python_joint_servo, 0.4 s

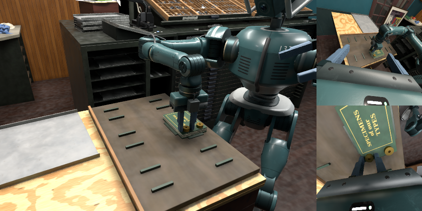R joints 94 37 -89 101 -87 92 -167, 462 -142 85, 1 0 -100, -77 64 -1, 31. L joints 68 45 -25 116 -82 76 8, 439 106 336, 37 -83 -42, -88 -45 13, 110. Torso joints 255. Base. Camera 1039 117 490, -74 -48 -47, -55 84 2
right.servo_j([1.646, 0.651, -1.558, 1.755, -1.510, 1.614, -2.915])
right.gripper.move(0.031)
left.servo_j([1.185, 0.780, -0.430, 2.025, -1.432, 1.322, 0.133])
left.gripper.move(0.110)
torso.move(0.255)
base.move(0.000, 0.000, 0.000)

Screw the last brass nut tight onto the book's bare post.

right.servo_j([1.667, 0.652, -1.586, 1.760, -1.501, 1.594, -2.135])
right.gripper.move(0.018)
left.servo_j([1.188, 0.778, -0.431, 2.024, -1.432, 1.324, 0.133])
